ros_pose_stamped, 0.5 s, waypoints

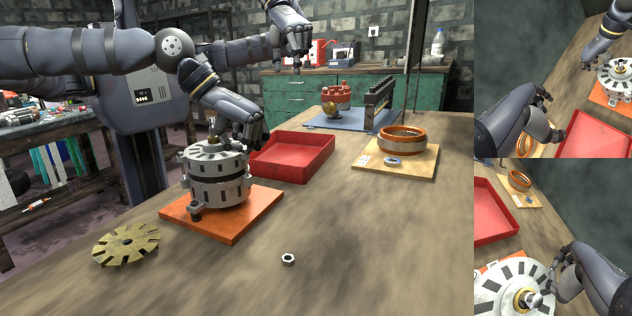R 586 -21 141, 0 0 -100, 72 69 0, 0, tips 18 36 106, 18 57 108, 7 45 63, -10 42 56, -22 41 51. L 512 179 273, 0 0 -100, -97 25 0, 45, tips 15 -6 125, 15 -87 125, 6 -44 74, -10 -40 66, -21 -39 60. Camera 1002 -344 345, -75 55 -37, 62 78 -9
right_pose: {position: {x: 0.5857, y: -0.0214, z: 0.1407}, orientation: {x: -0.392, y: -0.920, z: 0.002, w: 0.001}}
right_gripper: {position: 0.0000}
right_thumb: {thumb_x: 0.0179, thumb_y: 0.0363, thumb_z: 0.1057}
right_index: {index_x: 0.0184, index_y: 0.0569, index_z: 0.1082}
right_middle: {middle_x: 0.0066, middle_y: 0.0446, middle_z: 0.0629}
right_ring: {ring_x: -0.0099, ring_y: 0.0415, ring_z: 0.0562}
right_little: {little_x: -0.0218, little_y: 0.0414, little_z: 0.0510}
left_pose: {position: {x: 0.5119, y: 0.1789, z: 0.2735}, orientation: {x: 0.612, y: -0.791, z: -0.001, w: 0.002}}
left_gripper: {position: 0.0445}
left_thumb: {thumb_x: 0.0150, thumb_y: -0.0060, thumb_z: 0.1245}
left_index: {index_x: 0.0151, index_y: -0.0875, index_z: 0.1252}
left_middle: {middle_x: 0.0063, middle_y: -0.0436, middle_z: 0.0738}
left_ring: {ring_x: -0.0098, ring_y: -0.0400, ring_z: 0.0664}
left_little: {little_x: -0.0213, little_y: -0.0391, little_z: 0.0597}

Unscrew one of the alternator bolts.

right_pose: {position: {x: 0.5868, y: -0.0181, z: 0.1412}, orientation: {x: 0.038, y: -0.999, z: 0.002, w: 0.000}}
right_thumb: {thumb_x: 0.0188, thumb_y: 0.0483, thumb_z: 0.0987}
right_index: {index_x: 0.0213, index_y: 0.0432, index_z: 0.0999}
right_middle: {middle_x: 0.0066, middle_y: 0.0449, middle_z: 0.0624}
right_ring: {ring_x: -0.0100, ring_y: 0.0424, ring_z: 0.0557}
right_little: {little_x: -0.0216, little_y: 0.0417, little_z: 0.0506}
left_pose: {position: {x: 0.5114, y: 0.1796, z: 0.2737}, orientation: {x: 0.612, y: -0.791, z: 0.000, w: 0.002}}
left_thumb: {thumb_x: 0.0150, thumb_y: -0.0063, thumb_z: 0.1246}
left_index: {index_x: 0.0152, index_y: -0.0875, index_z: 0.1251}
left_middle: {middle_x: 0.0063, middle_y: -0.0436, middle_z: 0.0739}
left_ring: {ring_x: -0.0099, ring_y: -0.0406, ring_z: 0.0662}
left_little: {little_x: -0.0207, little_y: -0.0388, little_z: 0.0597}
